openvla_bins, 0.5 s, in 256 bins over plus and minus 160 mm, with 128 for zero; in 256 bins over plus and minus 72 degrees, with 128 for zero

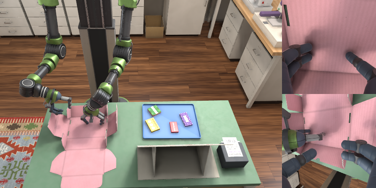R -422 93 1245, 47 69 55, -88 41 24, 44, tips 0 -31 129, 12 30 131, -12 30 131. L -285 173 1338, 0 68 73, -100 4 -4, 66, tips 0 42 142, 12 -41 142, -12 -41 143. Base. Camera 1971, 1 -68 -74

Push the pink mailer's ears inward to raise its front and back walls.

140 202 75 109 128 127 88 128 128 128 128 128 128 128 128 128 128 128 128 128 128 128 139 128 128 128 128 128 128 128 128 128 128 128 128
